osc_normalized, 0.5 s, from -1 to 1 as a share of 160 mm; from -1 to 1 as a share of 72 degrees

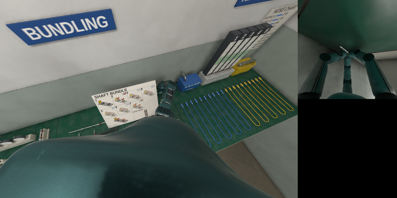R 605 97 799, 1 62 -79, -90 35 27, 7, tips 0 -12 152, 11 6 153, -10 6 153. Base. Camera 92 17 1578, 46 13 -88, 27 -96 0

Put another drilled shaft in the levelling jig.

[0.000, 0.000, -0.009, 0.000, 0.000, 0.000, 1.00, 0.000, 0.036, -0.001, -0.034, -0.022, -0.009, 0.000, 0.000, 0.000, 0.000, 0.000, 0.000]
